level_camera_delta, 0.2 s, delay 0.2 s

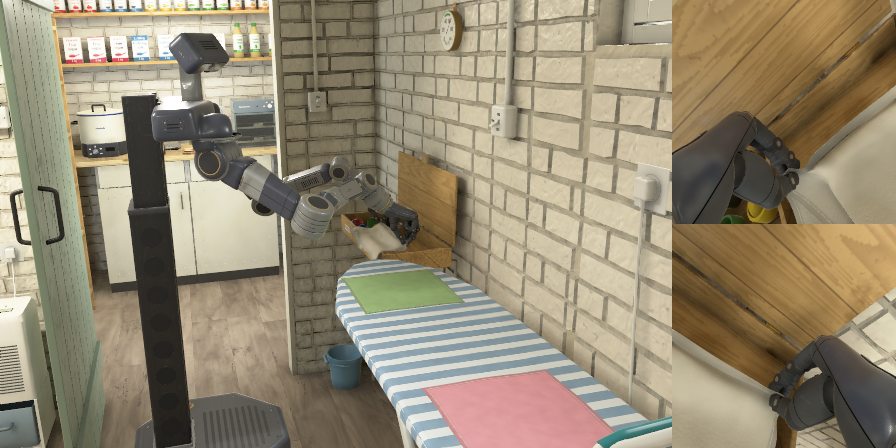R 203 575 1898, 16 99 4, 96 -16 23, 0, tips 17 33 123, 24 46 124, 7 47 122, -10 43 56, -22 42 51. L 146 574 2133, 16 99 4, -98 16 -11, 0, tips 16 -31 123, 24 -44 123, 6 -43 123, -10 -43 56, -22 -41 51. Base. Camera 651, -1 26 96, 100 3 0

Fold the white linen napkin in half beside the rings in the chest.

R523506504500500497500t502524491i495489494m498493496r500500500l501499501 L523506504503509497500t502477491i494509495m498508494r500500500l500500500 B500500500
